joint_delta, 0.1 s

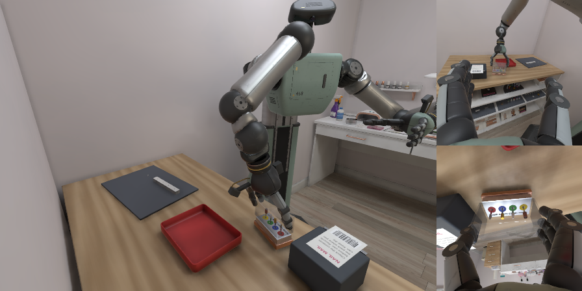R joints 110 2 131 83 72 25 4, 536 -376 86, -6 33 -94, -99 -15 1, 105, tips 0 -64 145, 23 59 147, 0 59 147, -23 59 146. L joints 27 44 -21 112 -57 31 143, 479 50 267, 0 -100 -7, -100 -1 5, 126, tips 0 76 145, 23 -74 147, 0 -74 147, -23 -74 147. Torso joints 691. Base. Camera 988 -640 453, -92 23 -33, 25 97 -1

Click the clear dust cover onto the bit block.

R497500501498499498500486t500514502i500491501m500492501r500491501
